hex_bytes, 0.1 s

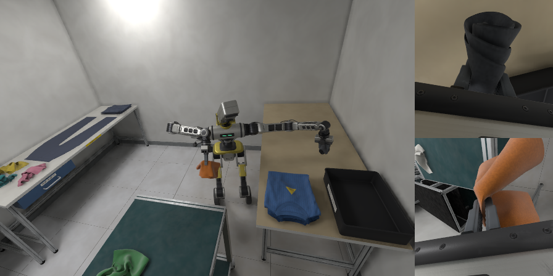R -117 846 1009, -8 79 -61, 11 61 78, 8. L 755 966 1174, 15 99 -5, 77 -15 -62, 35. Base. Camera 1913, -7 54 84, 99 13 0

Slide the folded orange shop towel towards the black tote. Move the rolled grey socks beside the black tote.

800800800800800800F2A87F82C8617F780B794AF1800800800
